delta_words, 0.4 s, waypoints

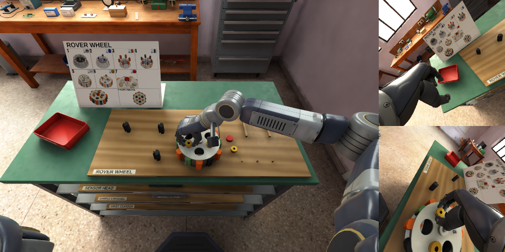R -1 542 343, 1 100 0, -97 1 24, 18, tips 16 31 124, 23 65 125, 6 63 124, -10 42 56, -22 41 51. L -498 335 250, 0 100 0, 0 0 -100, 25, tips 15 -19 125, 15 -75 126, 6 -44 75, -10 -40 66, -21 -39 59. Base. Head 0 52. Camera 637, 0 79 61, 100 0 0

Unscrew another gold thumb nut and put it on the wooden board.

R left 2 near 1 ccw 42 close 15t502520493i499491498m500493497r500500501l500500500 L right 0 open 1t500500500i500500500m500500500r500500500l500500500 B500500500 E500500
